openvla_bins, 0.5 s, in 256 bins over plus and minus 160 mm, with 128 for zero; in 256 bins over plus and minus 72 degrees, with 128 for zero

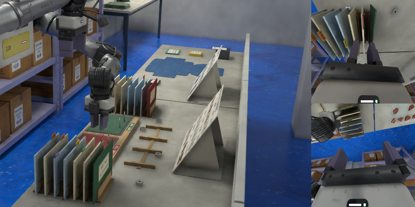R -249 -163 1394, -6 94 33, -20 31 -93, 94. L -201 74 1648, -7 94 34, 90 20 -38, 25. Base. Camera 862, 6 -94 -33

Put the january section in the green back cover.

128 128 128 128 128 128 255 123 164 104 129 106 120 68 128 128 128
